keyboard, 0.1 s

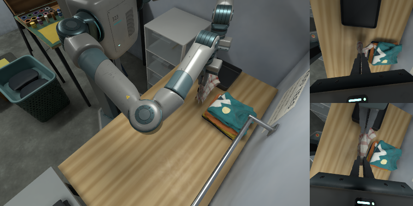R 230 612 552, 19 97 15, 86 -9 -51, 12. L 286 611 652, 3 99 -16, 88 -11 -47, 4. Base. Camera 1608, 0 82 57, 100 0 0

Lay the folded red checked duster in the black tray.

R> x6 L> z2 B 6 14 0.9
